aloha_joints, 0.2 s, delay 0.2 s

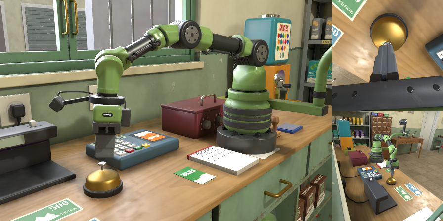R joints 9 74 41 -19 70 5, 461 -75 886, 11 -2 -99, -55 -83 -5, 0. Camera 801 429 1107, -70 -67 -22, -69 72 0
[0.161, 1.291, 0.710, -0.333, 1.215, 0.089, 0.00]

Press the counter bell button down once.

[0.160, 1.192, 0.700, -0.379, 1.348, 0.045, 0.00]
